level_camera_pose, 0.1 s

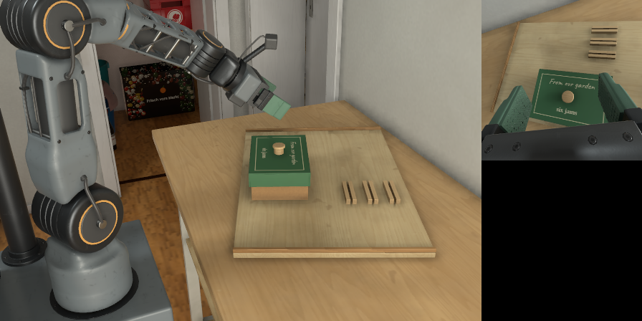R 53 400 1043, 75 63 23, 24 7 -97, 89. Camera 613, -2 46 89, 100 4 0
R513600511575563523524507403089

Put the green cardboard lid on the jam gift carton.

R508596506572567519523503403094
